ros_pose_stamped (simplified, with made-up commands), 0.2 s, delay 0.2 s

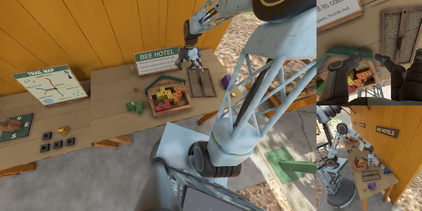R 615 238 152, 1 -6 -100, 22 -97 6, 30, tips 0 -28 176, 30 124 157, 0 25 178, -30 125 157. Base. Camera -3 224 760, 39 14 -91, 34 -94 0
pose: {position: {x: 0.6151, y: 0.2380, z: 0.1520}, orientation: {x: 0.993, y: 0.113, z: 0.004, w: 0.032}}
gripper: {position: 0.0298}
thumb: {thumb_x: 0.0000, thumb_y: -0.0279, thumb_z: 0.1757}
index: {index_x: 0.0303, index_y: 0.1244, index_z: 0.1571}
middle: {middle_x: 0.0000, middle_y: 0.0252, middle_z: 0.1780}
ring: {ring_x: -0.0303, ring_y: 0.1248, ring_z: 0.1570}
base: {forward: 0.0000, left: 0.0000, turn_left: 0.000}

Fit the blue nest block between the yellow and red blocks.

pose: {position: {x: 0.7162, y: 0.2212, z: 0.1471}, orientation: {x: 0.977, y: 0.210, z: 0.008, w: 0.031}}
gripper: {position: 0.0297}
thumb: {thumb_x: 0.0000, thumb_y: -0.0278, thumb_z: 0.1758}
index: {index_x: 0.0303, index_y: 0.1235, index_z: 0.1574}
middle: {middle_x: 0.0000, middle_y: 0.0254, middle_z: 0.1774}
ring: {ring_x: -0.0303, ring_y: 0.1247, ring_z: 0.1571}
base: {forward: -0.0002, left: 0.0000, turn_left: 0.000}
